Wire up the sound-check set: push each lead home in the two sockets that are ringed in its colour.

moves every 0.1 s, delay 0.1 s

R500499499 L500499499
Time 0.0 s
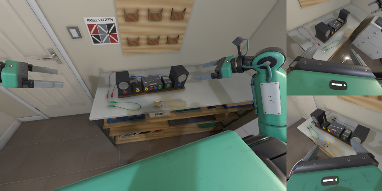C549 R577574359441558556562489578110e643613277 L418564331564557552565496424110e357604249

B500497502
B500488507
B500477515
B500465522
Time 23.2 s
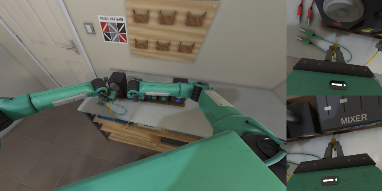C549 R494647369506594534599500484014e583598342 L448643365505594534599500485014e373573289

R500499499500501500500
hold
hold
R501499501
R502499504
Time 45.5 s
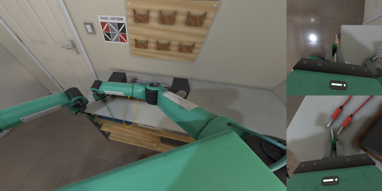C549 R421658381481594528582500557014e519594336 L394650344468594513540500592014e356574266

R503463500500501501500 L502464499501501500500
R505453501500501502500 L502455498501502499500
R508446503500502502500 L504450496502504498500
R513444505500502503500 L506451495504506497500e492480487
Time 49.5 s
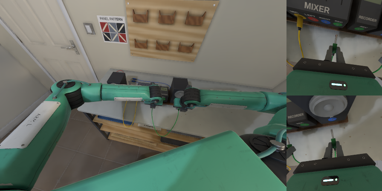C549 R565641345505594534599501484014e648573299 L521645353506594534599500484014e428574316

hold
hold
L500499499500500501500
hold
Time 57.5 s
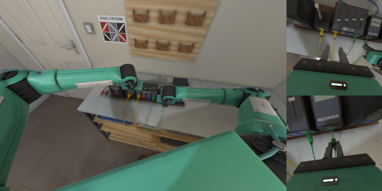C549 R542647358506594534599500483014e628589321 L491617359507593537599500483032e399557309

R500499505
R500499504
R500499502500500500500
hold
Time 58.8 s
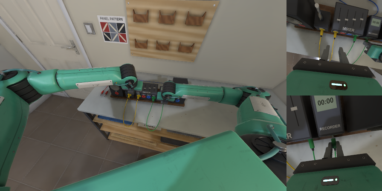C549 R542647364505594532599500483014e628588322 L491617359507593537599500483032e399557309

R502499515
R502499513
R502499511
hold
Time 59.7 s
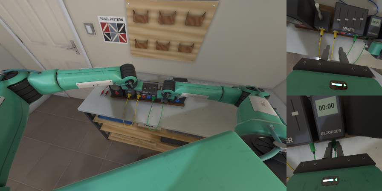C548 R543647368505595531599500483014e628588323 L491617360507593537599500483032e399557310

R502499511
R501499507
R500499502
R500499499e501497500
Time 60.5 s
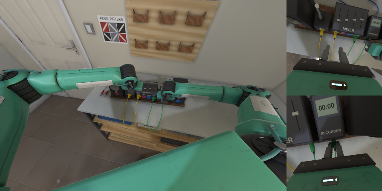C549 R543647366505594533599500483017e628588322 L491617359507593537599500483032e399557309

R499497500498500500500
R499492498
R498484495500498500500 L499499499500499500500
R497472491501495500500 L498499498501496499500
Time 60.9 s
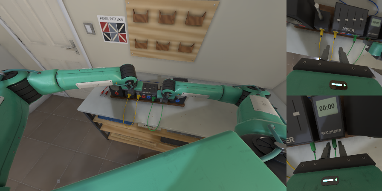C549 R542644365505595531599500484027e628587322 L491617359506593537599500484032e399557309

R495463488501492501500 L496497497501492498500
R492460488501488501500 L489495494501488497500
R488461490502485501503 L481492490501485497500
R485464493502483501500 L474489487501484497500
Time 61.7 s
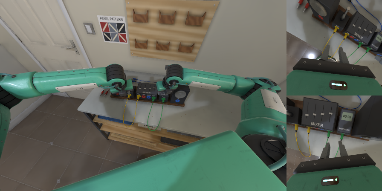C549 R533616360491593536597501523030e629577324 L475610351500591541598491520032e387556302

R482471498504485501503 L466485483502485497500
R487478498503489500500 L474489486501489498500e480493483
R491485498502493500500 L482493490501493498500e486494487
R496493499 L492496495e493500494
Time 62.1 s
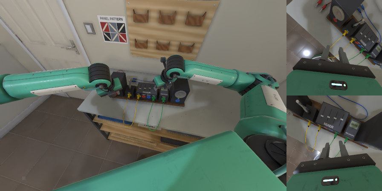C549 R527604360482591538591500542033e626573328 L461605345496591542591486539032e375552292

R499497499501499500500 L498498498500499500500
hold
R500500499 L500500499
hold
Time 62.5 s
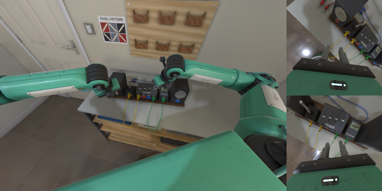C549 R526605360482591538590500543033e626573328 L461605344496591542591486540032e374554292

hold
hold
B501502497
B505508489
B511517478
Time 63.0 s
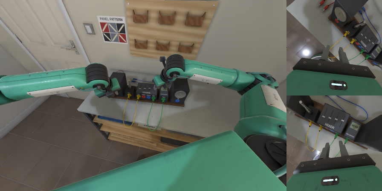C549 R526605360482591538590500543033e625573328 L460605345496591542591486539032e374554292

B517526466
B522534455
B527542445
B531548437
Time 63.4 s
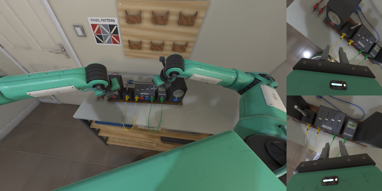C549 R526605360482591538590500543033e626573330 L460605345496591542591486540032e375554289

B535552430
B538554426
B540556423
B539556423
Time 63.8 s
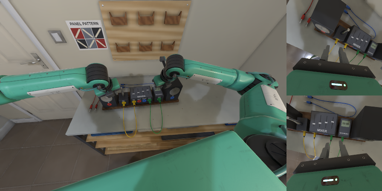C549 R526605360482591538590500543033e626573328 L461605345496591542591486539032e375554292

B538556424
B536554427
B533550433
B530544440
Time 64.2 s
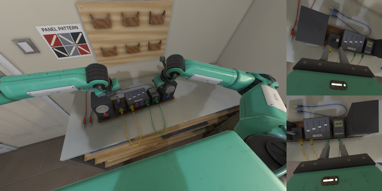C549 R527605360482591538590500543033e627573328 L461605345496591542591486539032e375553292

B526538448
B520531459
B514523470
B508513482
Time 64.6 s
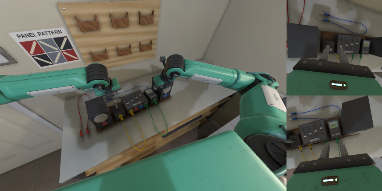C549 R527605359482591538590500543033e627573328 L461605344496591542591486539032e376553290

hold
hold
hold
hold
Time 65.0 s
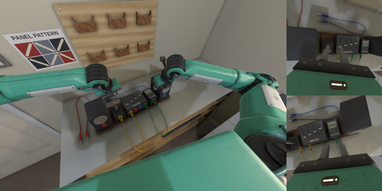C549 R526605360482591538590500543033e626573328 L461605344496591542591486539032e374553292

hold
hold
hold
hold
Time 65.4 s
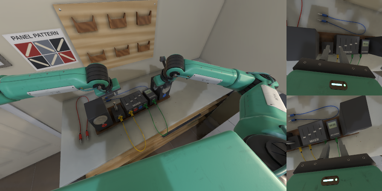C549 R526605360482591538590500543033e626573328 L461605345496591542591486539032e375553292

R494501500500497499500 L495498500500498499500
R485504502499494498500 L487497502499495499500
R473508504498489497500 L477496505498491498500
R464512505498485496500 L469494507497488496500
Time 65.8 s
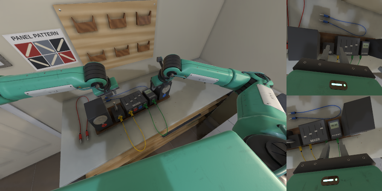C549 R522606361482591536588499548033e623574330 L457604346495591541589485544032e373554291

R459514506498483495500 L464493507497486496500
R457514506498482496500 L462492507497485496500
R456514507497481496500 L462492507497485497500
R456514507497480497500 L463492508497484497500e490496487
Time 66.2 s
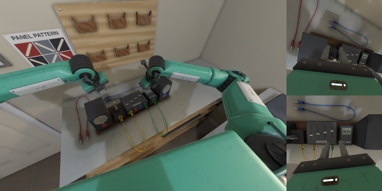C549 R503613365479594526570495571033e605578341 L441601350492593535575483564032e365554282

R456515507498480497500 L463492509497484497500
R457514507498480498500 L463492508497484497500
R457514507498481499500 L463492508497485498500
R457514507498481499500 L463492508497485499500
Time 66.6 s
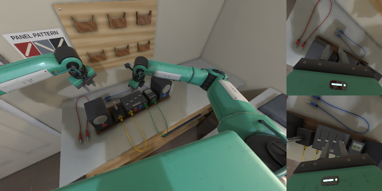C549 R484620368477596516546496589033e588581347 L425598354489595528557484580032e361552277

R457514507499481499500 L463491508498484499500
R458514507499480500500 L464491508498484499500
R458514507499480501500 L464492508498484499500
R458514507499481501500 L464492508498484499500
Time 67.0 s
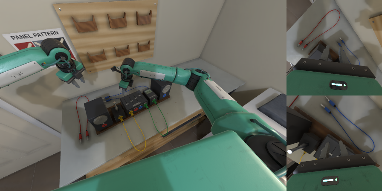C549 R466626372475597506518498598033e570583349 L409595358485597521536486592032e359552274

R458515507499481501500 L464492508498484499500
R458515507499480502500 L465493508498484500500e500494499
R461517507499480502500 L467496507498484500500
R464519506499481503500 L469497507499484501500
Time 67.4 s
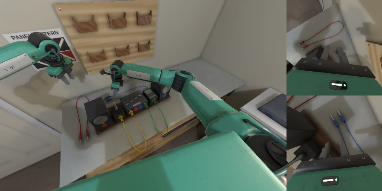C549 R448633375473596497489500599033e551585348 L394593362482597514513488598032e359550272

R468524505499481503500 L472502506499485501500
R472528504499481504500 L476506505499485501500
R480531502499483504500 L484512503499486501500
R489530501500486503500 L490514502499488501500
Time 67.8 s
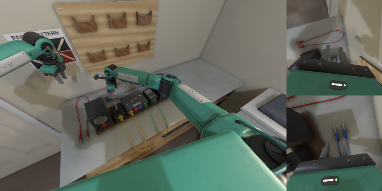C549 R437643378471595488465501594033e539588345 L384595364479597509494490599032e359551273

R496522500500491503500 L496511500499492501500
R499513499501495502500 L500507499500496501500
R501505499
hold
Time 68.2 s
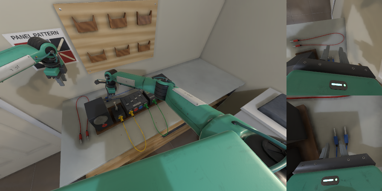C549 R434652378470594485454500589033e532592341 L382600364477597506484491598032e360553274

R501499499500500500500 L501499499
hold
hold
R502498499
hold
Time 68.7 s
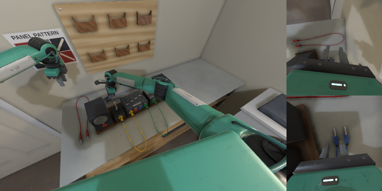C549 R434652378470594484454500589033e532592341 L382600364477597506484491598032e360553274

L503498499
R501499499 L504498500
hold
hold
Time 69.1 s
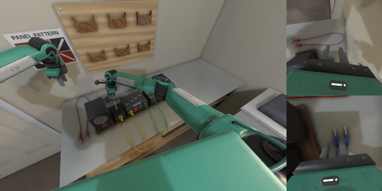C549 R434652378470594485454500589033e532592342 L383600365477597506484490598032e360553275

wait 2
R501500500
R501501501
R500503502
R500503503500501501500
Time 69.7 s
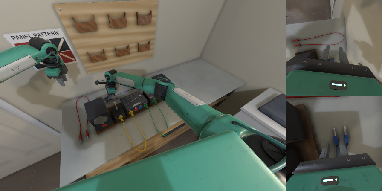C549 R434653378470594484454500589033e532593341 L383600365477597506484490598032e360553275

R500503502
R501503501500501500500
R500504500
R500504499
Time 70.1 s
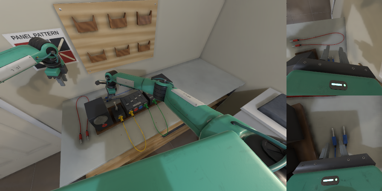C549 R434655379469594485455500589033e531593341 L383600365477597506484490598032e360553275

R500504498
R500503498
R499503498
R499503499
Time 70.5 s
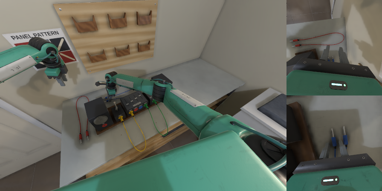C549 R433657379469594485455500589033e529594340 L383600365477597506484490598032e360553275

R500504499
R501503499
R501503499
R501502499
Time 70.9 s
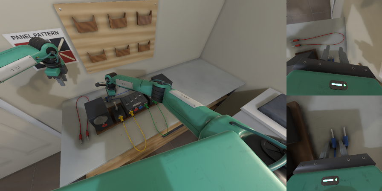C549 R432659379469594485455500589033e528595339 L383600365477597506484490598032e360553275

R502502498
R502503499
R501499499
hold
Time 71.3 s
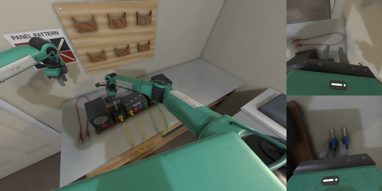C549 R432659379469594485455499589033e528595339 L383600365477597506484490598032e360553275

hold
R502499499
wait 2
R502498499
R502498499500500500468
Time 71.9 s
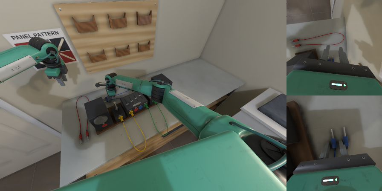C549 R432659379469594485455500589033e528595339 L383600365477597506484490598032e360553275

hold
hold
hold
hold
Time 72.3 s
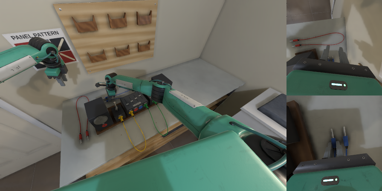C549 R432659379469594485455500589014e528595339 L383600365477597506484490598032e360553275

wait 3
R503498499
R504498499
R503499499
hold
hold
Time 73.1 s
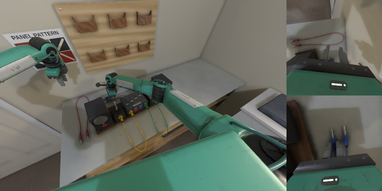C549 R433659379469594485455500589014e529595339 L383600365477597506484490598032e360553275

R502494499500501500500
R503488498500503500500 L502499499
R507477497500506500500 L507503502500499500500
R512466495500509500500 L513508505499498501500
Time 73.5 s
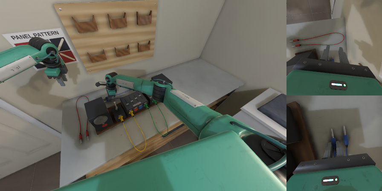C549 R433657379469594485457500590014e530594340 L383600365477597506484490598032e360553275

R519459494500512500500 L522517510498497501500
R523458491500513499500 L530524514498495501500
R526457489500514499500 L534529517497494502500
R527458488500513500500 L535529517497494502500
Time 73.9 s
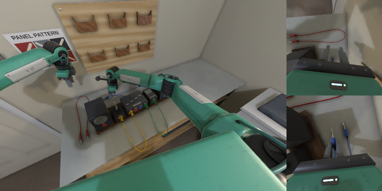C549 R440642376468594491472500596014e544589346 L391607369476597502479493598032e365556282

R529458488499513500500 L536530517498494502500
R529459487499513500500 L536530517498494502500
R528461487500513500500 L536530517498494502500
R526464489500512501500 L536530518498494502500
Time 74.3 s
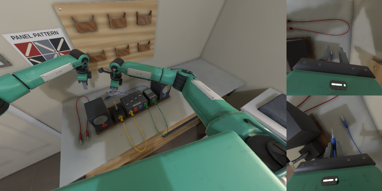C549 R451624371466594497492500600014e559583349 L405620376474596496471496596032e378562295

R520472492499509500500 L536530518498495502500
R512482494499505500500 L534531517498495502500
R506491496500503500500 L531534515498494502500
L528536513498494502500
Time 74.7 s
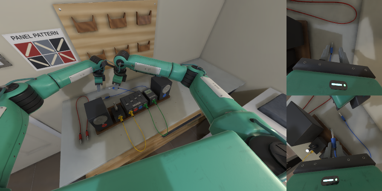C549 R459613367466594502505500600014e568578350 L420634384471595490463499593032e395569306

R500499499500500500500 L522534510499495502500
L515531506499496502500
L507522502
L503512499500499501500
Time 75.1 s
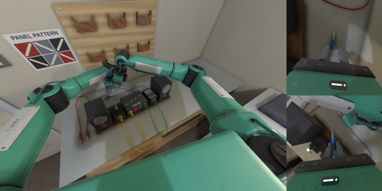C549 R460612367466594502506500600014e568578350 L430650389470594484455500589032e414579312

L500505498
hold
hold
hold
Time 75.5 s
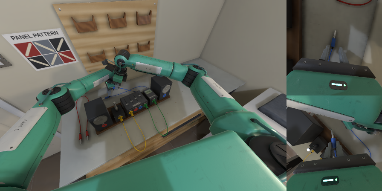C549 R460612367466594502506500600014e568578350 L430652389469594484455500589032e415580312

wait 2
R499499499 L498498498
hold
R499499498
hold
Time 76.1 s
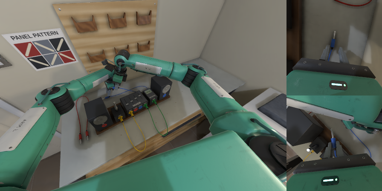C549 R459612367466594502506500600014e568578350 L430652389469594484455500589032e415579312

hold
R500499499
L499500497
L499501496
L498502495
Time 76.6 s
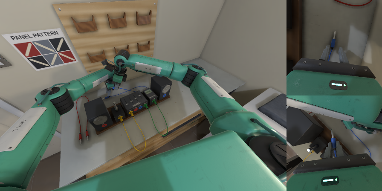C549 R459612367466594502506500600014e568578350 L429653389469594484455500589032e414580312

L499502495
L498503495500500499500
L498503495
L498503495
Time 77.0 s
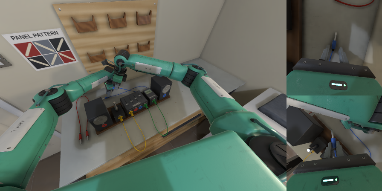C549 R459612367466594502506500600014e568578350 L429654387470594484455500589032e412580311

L498503495
L498504496
L498504497
L498505498
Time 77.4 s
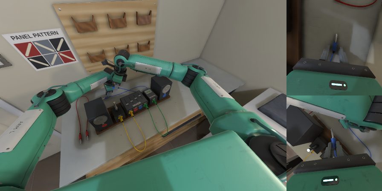C549 R459612367466594502506500600014e568578350 L428656386470594484455500589032e410581310

L498504498
L499504497
L499503498
L500503498
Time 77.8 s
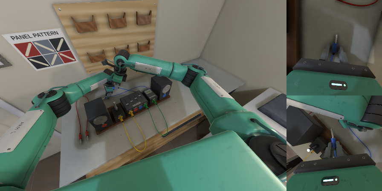C549 R459612367466594502506500600014e568578350 L427658386470594484455500589032e410582310

L500503499
L500503499
L500502499
L501502498
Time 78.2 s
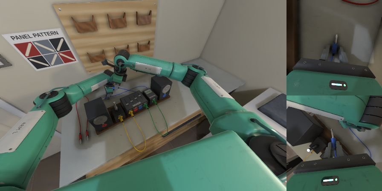C549 R459612367466594502506500600014e568578350 L427660386470594484455500589032e411583310

L501503498
L500499498
hold
L500499499
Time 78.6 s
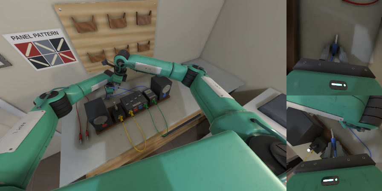C549 R459612367466594502506500600014e568578350 L427660386470594484455500589031e411583310

hold
hold
hold
L501498498
L501498498500501500468
